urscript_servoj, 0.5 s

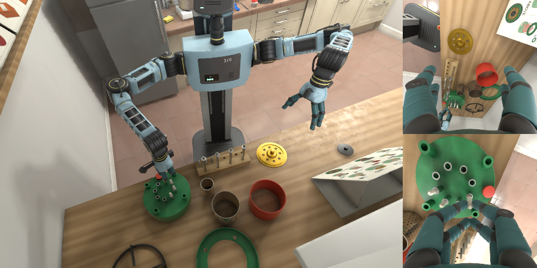R joints 100 53 -104 89 -87 85 3, 523 -297 867, 0 -5 -100, -84 -54 3, 4, tips 18 -10 130, 19 10 131, -19 6 130, -19 -5 130. L joints 132 63 -110 103 -63 92 67, 452 260 1051, 9 -18 -98, 89 45 0, 112, tips 19 66 131, 19 -66 131, -19 -66 131, -19 66 131. Torso joints 607. Base. Camera 967 -118 1650, -63 -1 -78, 10 99 -9
servoj([1.7395, 0.9181, -1.8205, 1.5534, -1.5136, 1.4853, 0.0529]) # right
rq_move(245) # right
set_thumb([0.018, -0.010, 0.130]) # right
set_index([0.019, 0.010, 0.131]) # right
set_middle([-0.019, 0.006, 0.130]) # right
set_ring([-0.019, -0.005, 0.130]) # right
servoj([2.3093, 1.0938, -1.9239, 1.8039, -1.1034, 1.6121, 1.1684]) # left
rq_move(0) # left
set_thumb([0.019, 0.066, 0.131]) # left
set_index([0.019, -0.066, 0.131]) # left
set_middle([-0.019, -0.066, 0.131]) # left
set_ring([-0.019, 0.066, 0.131]) # left
set_torso([0.607])
set_base([0.000, 0.000, 0.0000])

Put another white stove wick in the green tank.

servoj([1.6820, 0.9129, -1.8372, 1.5453, -1.5455, 1.4208, 0.0565]) # right
rq_move(255) # right
set_thumb([0.018, -0.007, 0.129]) # right
set_index([0.019, 0.006, 0.129]) # right
set_middle([-0.019, 0.003, 0.128]) # right
set_ring([-0.019, -0.001, 0.128]) # right
set_base([0.000, 0.000, -0.0001])
